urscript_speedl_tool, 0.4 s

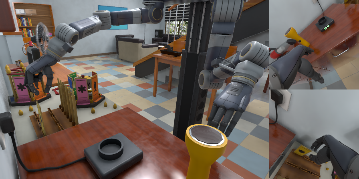R -353 237 579, -5 100 -3, -80 -6 -59, 18, tips 15 30 125, 24 63 126, 6 63 125, -10 41 66, -21 39 60. L 267 288 431, 0 100 0, 78 0 63, 96, tips 15 12 123, 21 -106 124, 4 -106 125, -13 -107 122, -28 -104 102. Base. Camera 1181, 0 37 93, 100 -1 0

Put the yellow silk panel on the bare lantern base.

speedl(in_tool([0.047, 0.057, 0.036, -0.01, 0.00, -0.09]), a=5) # right
rq_move(207) # right
set_thumb([0.000, 0.000, 0.000]) # right
set_index([0.000, 0.000, 0.000]) # right
set_middle([0.000, 0.000, 0.000]) # right
set_ring([0.000, 0.000, 0.000]) # right
set_little([0.000, 0.000, 0.000]) # right
speedl(in_tool([-0.001, 0.000, 0.000, 0.00, 0.00, 0.00]), a=5) # left
rq_move(0) # left
set_thumb([0.000, 0.000, 0.000]) # left
set_index([0.000, 0.000, 0.000]) # left
set_middle([0.000, 0.000, 0.000]) # left
set_ring([0.000, 0.000, 0.000]) # left
set_little([0.000, 0.000, 0.000]) # left
set_base([0.000, 0.000, 0.000])
